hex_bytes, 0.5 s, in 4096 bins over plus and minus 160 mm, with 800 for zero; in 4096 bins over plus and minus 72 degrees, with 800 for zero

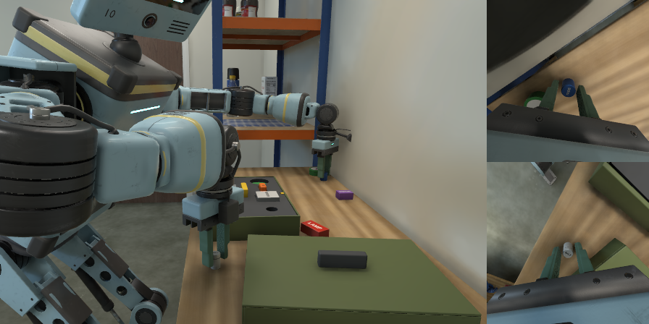R -49 315 574, 0 100 0, 63 0 77, 28. L 287 315 1160, 0 100 -1, -64 0 -77, 35. Base. Camera 341, 0 23 97, 100 -1 0

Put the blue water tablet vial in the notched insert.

7FF80380A800800800DC280180480980E7FB801CBF800800800
